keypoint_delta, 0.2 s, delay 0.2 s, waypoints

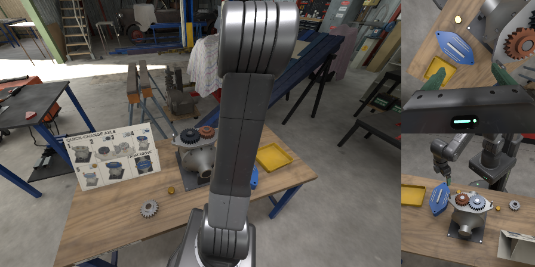R 181 458 572, 1 100 0, -91 0 42, 104. Camera 793, 0 67 75, 100 0 0

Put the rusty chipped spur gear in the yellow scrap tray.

R396488524477500467521499533
